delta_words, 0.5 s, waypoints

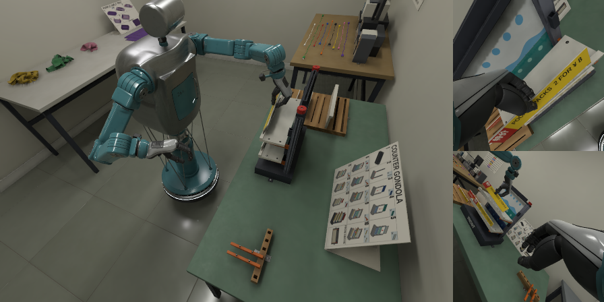R -185 578 495, 50 87 5, 86 -50 9, 19, tips 15 30 125, 24 64 126, 6 64 125. L 199 578 814, -27 94 22, -86 -34 38, 1, tips 15 -38 125, 23 -55 125, 6 -53 126. Base. Camera 1600, -4 74 67, 100 5 0

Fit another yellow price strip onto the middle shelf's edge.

R right 0 tipaway 0 close 1t499499499i500500500m500499500 L right 1 down 6 near 1 cw 2 tipright 1 close 1t500490497i500503498m500505498 B500500500
